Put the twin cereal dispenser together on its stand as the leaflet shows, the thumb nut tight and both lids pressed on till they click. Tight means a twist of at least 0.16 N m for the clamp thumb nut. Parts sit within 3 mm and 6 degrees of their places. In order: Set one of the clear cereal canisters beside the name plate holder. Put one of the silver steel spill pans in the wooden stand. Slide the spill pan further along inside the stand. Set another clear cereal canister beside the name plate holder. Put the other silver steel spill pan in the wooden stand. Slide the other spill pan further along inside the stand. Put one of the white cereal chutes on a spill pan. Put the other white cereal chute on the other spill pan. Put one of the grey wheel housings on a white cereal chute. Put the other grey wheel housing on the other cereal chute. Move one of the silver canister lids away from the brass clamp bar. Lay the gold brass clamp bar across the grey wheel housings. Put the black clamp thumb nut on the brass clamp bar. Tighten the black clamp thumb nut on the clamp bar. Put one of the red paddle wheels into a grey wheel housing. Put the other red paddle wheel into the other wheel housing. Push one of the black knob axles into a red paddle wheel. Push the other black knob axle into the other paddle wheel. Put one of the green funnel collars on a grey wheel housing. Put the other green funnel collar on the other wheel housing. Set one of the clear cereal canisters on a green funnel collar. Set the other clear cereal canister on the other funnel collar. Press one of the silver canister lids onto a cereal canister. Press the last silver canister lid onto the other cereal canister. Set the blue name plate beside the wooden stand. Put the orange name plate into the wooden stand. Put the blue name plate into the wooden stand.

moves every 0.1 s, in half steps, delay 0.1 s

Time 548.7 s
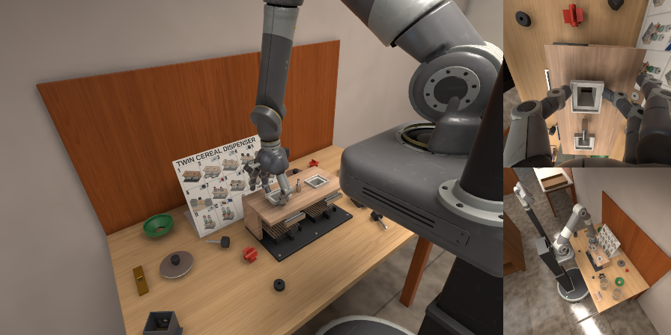C528 R508619431503600501445501584053t500460675i530594676m500536678r470598675e529455411

hold
hold
hold
R500500500
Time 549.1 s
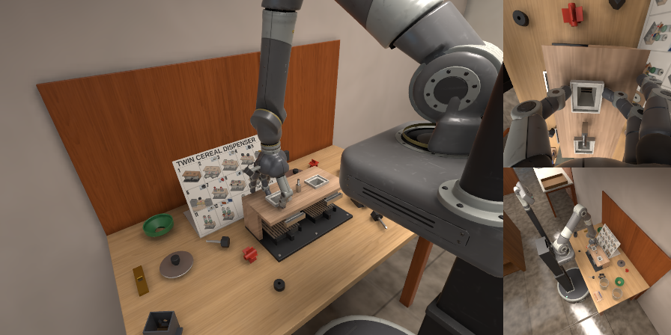C528 R508620431503600501445501584053t500460675i530594676m500536678r470598675e527457412

Rt500511498m500485497r500499500
Rt500504499m500495499
R500498500t500499500m500501500r500501500
R500496500t500498500m500502500r500501500
Rt500496500m500502500
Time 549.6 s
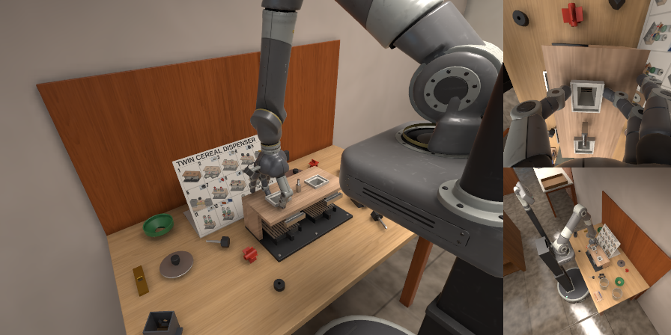C528 R508620431503600501445501584056t500459675i530594676m500538678r470598675e528457412

R500498500t500496500m500503500
R500492500t500490500i500514493m500510500r500513492
R500474498t500493500i500517491m500509500r500515491
R506454501i500521488r500515490
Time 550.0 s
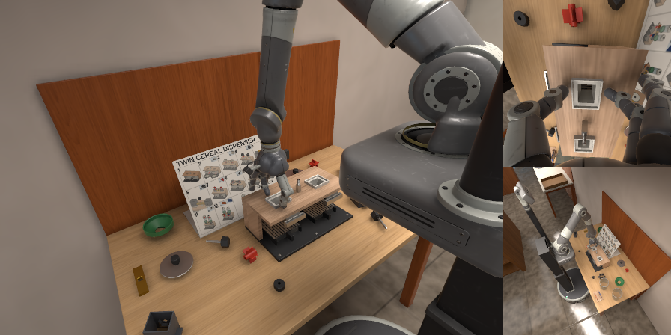C528 R508619431503600501445500584064t500455676i530597675m500542678r470601674e528456411

R532442523500506500500i500514491r500513490
R560442547500512500500i500512491r500512491
R584460565498514502500i500508493r500509493
R595480574498512502500i500506495r500505496
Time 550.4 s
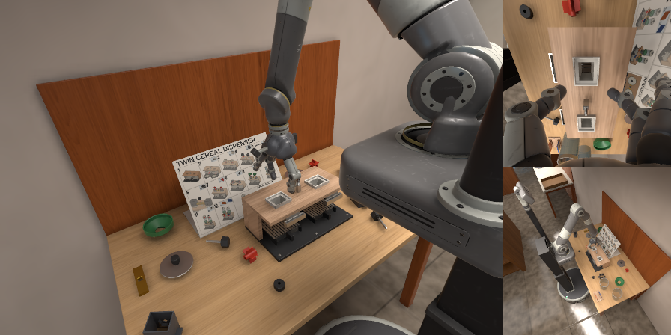C528 R517607438502600502450500587075t500450675i530620661m500548678r470621660e539447410

R601494574498512500500
R602502569500514500500
R606510563500514500500
R609518557500512500500
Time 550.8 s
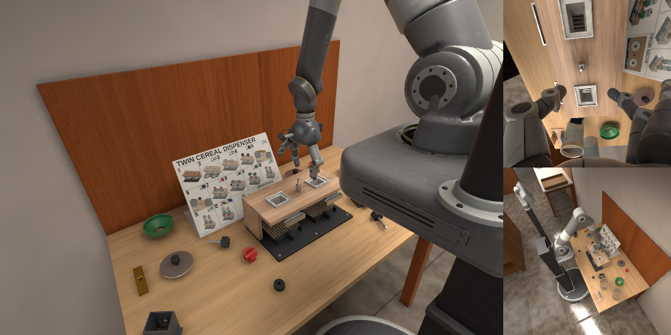C528 R539606454501600501459500591075t500450675i530624657m500548678r470625657e556445419

R611526549500512500500
R612534540500514500500
R613540534502514500500
R613544528502512502500
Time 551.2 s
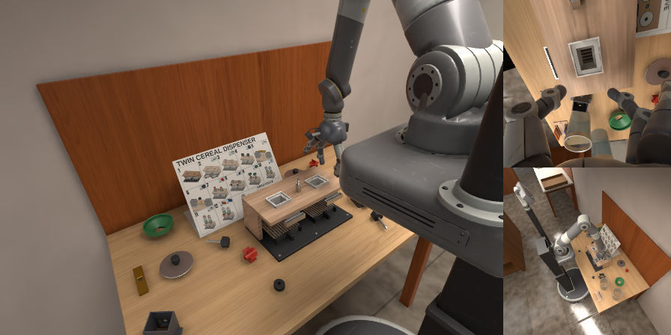C528 R564612464501600500468500595075t500450675i530624657m500548678r470625657e571450430

R612546522500512502500
R610552519500512500500
R598562518502512500500
R579570511502510500500
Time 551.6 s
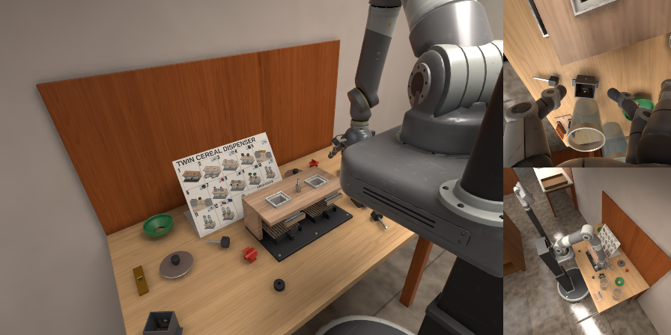C528 R589624469500600500477500597075t500450675i530624657m500548678r470625657e588458439

R545562506
R514550503
R498526500
R496508498
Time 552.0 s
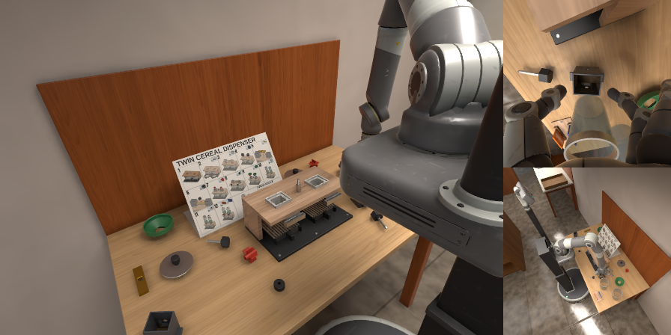C528 R597636470499600500480500598075t500450675i530624657m500548678r470625657e597470446

hold
hold
R500520500
R498542500
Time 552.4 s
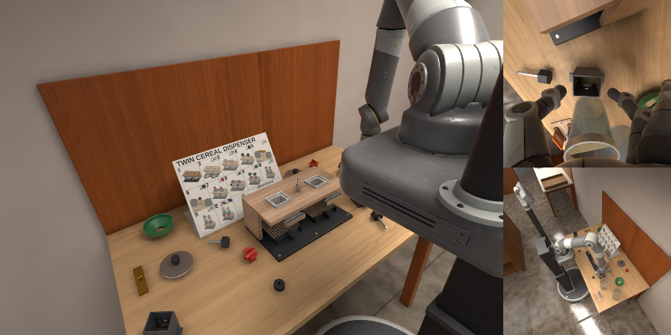C528 R597637470500600501480499598075t500450675i530624657m500548678r470625657e596471447

R498546500
R500538500
R502522500
hold
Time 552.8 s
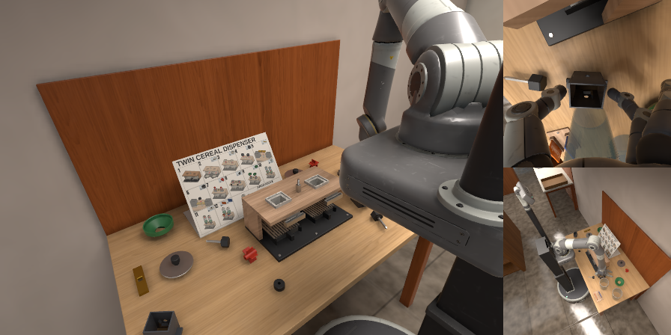C528 R597646470500600500480500598075t500450675i530624657m500548678r470624657e596479451

hold
hold
Rt500505500m500495500
hold
Rt500505500m500495500
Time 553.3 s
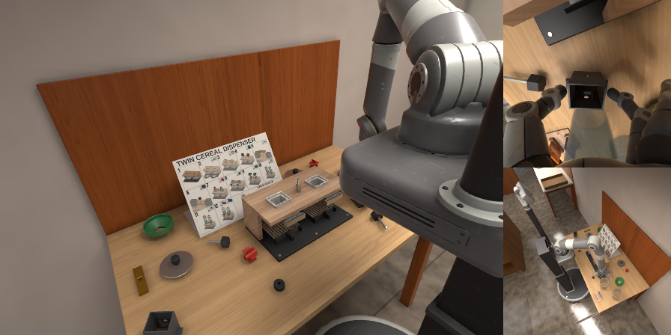C528 R597647470500600501480499598074t500451675i530624657m500548678r470624657e596480452

Rt500505500m500495500
Rt500505500m500495500
Rt500505500m500495500
Rt500505500m500495500
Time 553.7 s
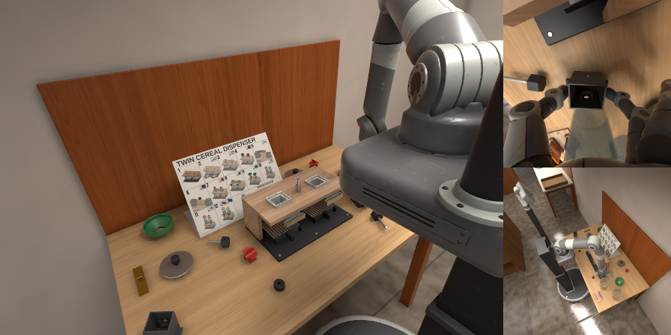C528 R597646470500600501480499598060t500457676i530624657m500540678r470624657e596480452

Rt500502500
Rt500509498i500495504m500485497r500497502
Rt500515497i500493506m500475494r500493506
R500488500500502500500t500518496i500492506m500473492r500493506
R500464500500506500500t500519496i500492506m500472492r500492506
R498434500500518500500i500492506r500492506
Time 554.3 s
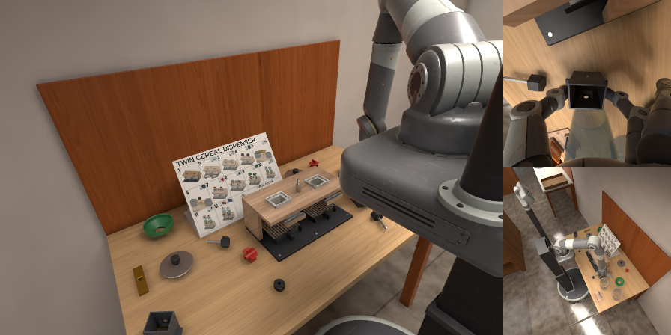C528 R597646470500600501481499598056t500459676i530618662m500538678r470619662e596479451

R492408501500532500500i500492505r500492506
R480394504500542500500i500492505r500492505
R464392507498548500500i500492505r500493505e467414439
R447400511498550500500i500492505e453426442
